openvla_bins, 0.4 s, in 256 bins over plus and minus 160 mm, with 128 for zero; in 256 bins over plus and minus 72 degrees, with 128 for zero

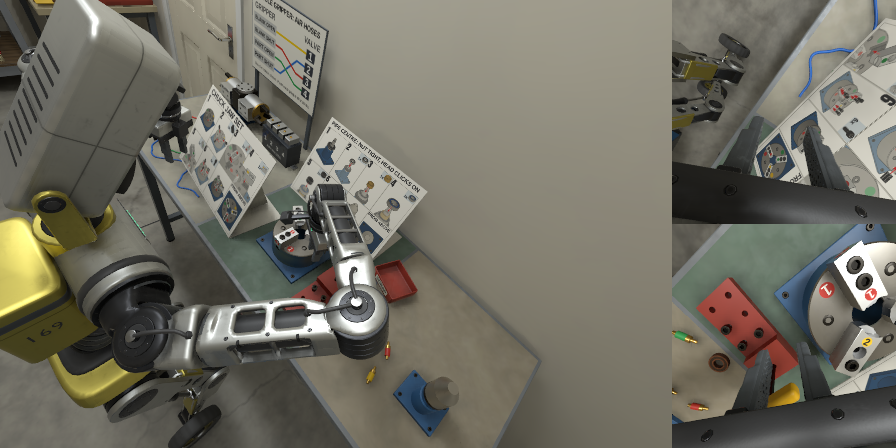R -58 74 800, -21 62 76, -28 -78 56, 27. L -447 -198 841, -22 62 76, 40 -65 65, 43. Base. Camera 820, 21 -62 -75

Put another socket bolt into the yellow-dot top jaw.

127 189 127 121 151 156 64 128 128 128 128 128 128 99 128 128 128
